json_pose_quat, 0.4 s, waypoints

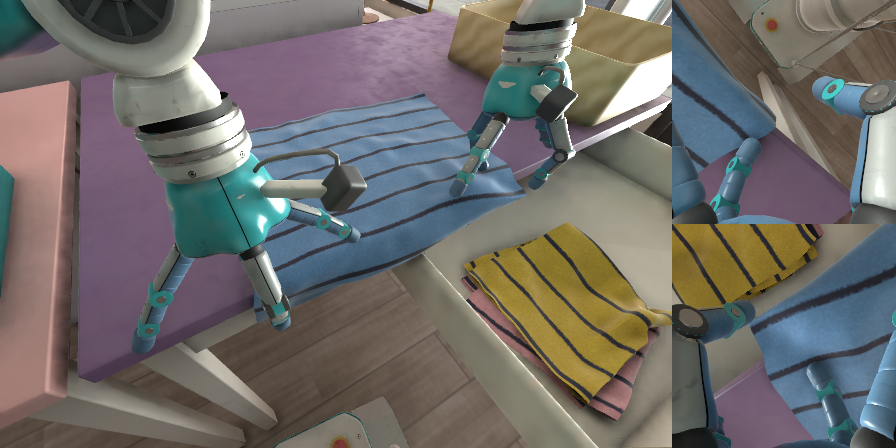R 338 -344 827, -27 -5 -96, 94 18 -28, 56, tips 0 -35 123, 96 0 109, 0 35 123, -92 0 112. L 285 -15 830, -26 -5 -96, -95 -17 27, 56, tips 0 34 123, 96 0 108, 0 -35 123, -96 0 108. Base. Head -22 50. Camera 148 -29 1070, 60 -24 -77, -37 -93 0
{"right": {"position": [0.338, -0.344, 0.827], "rotation": [0.092, -0.632, -0.763, 0.106], "gripper": 0.056, "thumb": [0.000, -0.035, 0.123], "index": [0.096, 0.000, 0.109], "middle": [0.000, 0.035, 0.123], "ring": [-0.092, 0.000, 0.112]}, "left": {"position": [0.285, -0.015, 0.830], "rotation": [0.104, 0.761, -0.634, -0.085], "gripper": 0.056, "thumb": [0.000, 0.034, 0.123], "index": [0.096, 0.000, 0.108], "middle": [0.000, -0.035, 0.123], "ring": [-0.096, 0.000, 0.108]}, "base": [0.000, 0.000, 0.000], "head": [-0.382, 0.872]}

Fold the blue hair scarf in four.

{"right": {"position": [0.341, -0.343, 0.844], "rotation": [0.083, -0.638, -0.760, 0.095], "gripper": 0.057, "middle": [0.000, 0.036, 0.123], "ring": [-0.095, 0.000, 0.109]}, "left": {"position": [0.290, -0.015, 0.846], "rotation": [0.093, 0.758, -0.641, -0.076]}}
